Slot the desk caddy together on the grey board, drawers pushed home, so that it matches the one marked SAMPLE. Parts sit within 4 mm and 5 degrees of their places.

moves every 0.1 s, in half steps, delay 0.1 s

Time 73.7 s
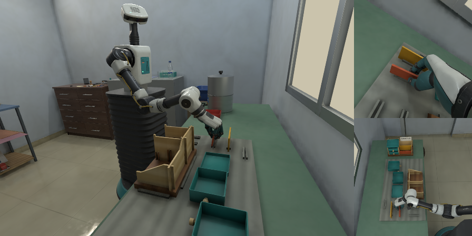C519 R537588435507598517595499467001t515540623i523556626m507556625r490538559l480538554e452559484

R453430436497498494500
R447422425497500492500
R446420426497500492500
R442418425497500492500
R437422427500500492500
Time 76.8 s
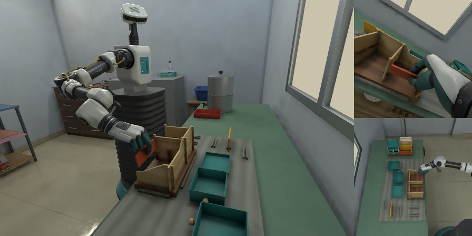C519 R466575381536593509589469467001t515540623i523555626m507556625r490538559l480538554e376520442

R499504510
R502508513
R503512511
R502518507
R500516503
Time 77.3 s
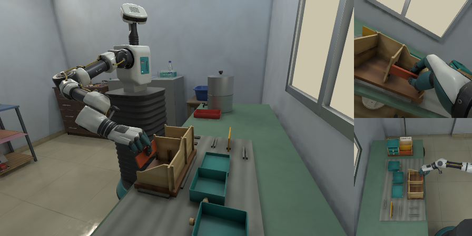C519 R467577383543590508586462466001t515540623i523555626m507556625r490538559l480538554e375519443

R500514503
R497504503
R494500506
R493496504500500503500
R496498504503500508500
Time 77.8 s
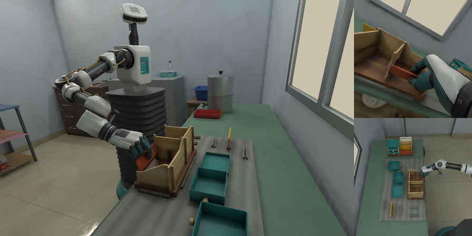C519 R466581383543590508586462466001t515540623i523555626m507556625r490538559l480538554e375522444

R503498503506500520500
R510500501509500528500
R513502498511500529500
R510504498509502525500
R506500500505502515500
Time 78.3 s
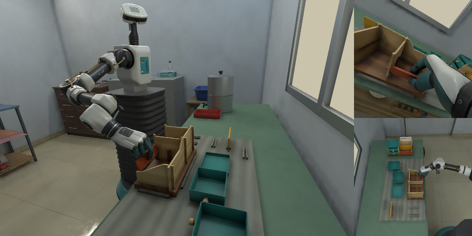C519 R467582383526595515591480464001t515540623i523555626m507556625r490538559l480538554e382530444

hold
R500496503499500501500
hold
hold
hold
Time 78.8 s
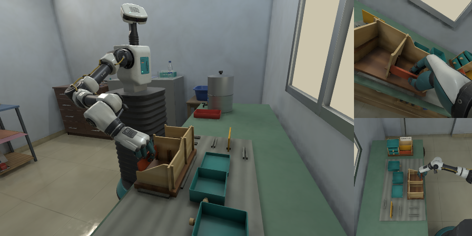C519 R467582382522596516592485463001t515540623i523555626m507556625r490538559l480538554e384532445

hold
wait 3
R503504503502500504500
R504512501502500507500
R506522503
R503526503
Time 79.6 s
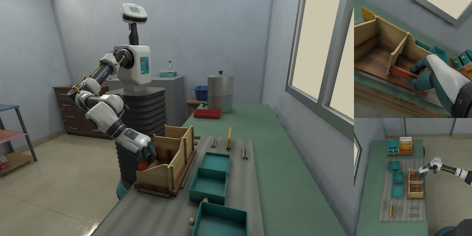C519 R468584382519597517592488463001t515540623i523555626m507556625r490538559l480538554e386534445

R499524504
R499516501
R500506503
hold
R499498504
